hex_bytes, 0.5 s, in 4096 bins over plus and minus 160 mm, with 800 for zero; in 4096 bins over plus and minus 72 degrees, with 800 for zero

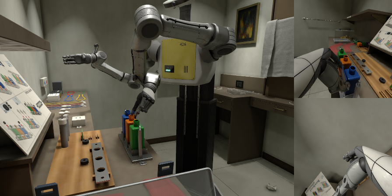R -446 -14 1213, -1 4 -100, -100 9 1, 104, tips 9 -10 133, 25 112 135, 7 113 135, -11 113 131. L -59 238 843, -56 76 -33, -35 14 93, 29, tips 13 -18 134, 16 -80 135, 7 -48 68, -11 -46 60. Base. Camera 361, 0 20 98, 100 1 0

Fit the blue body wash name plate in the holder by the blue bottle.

8017FD7FE80080080000080080080080080080080080080080080080073A8248DB803802804DD5800800800800800800800800800800800800800800800
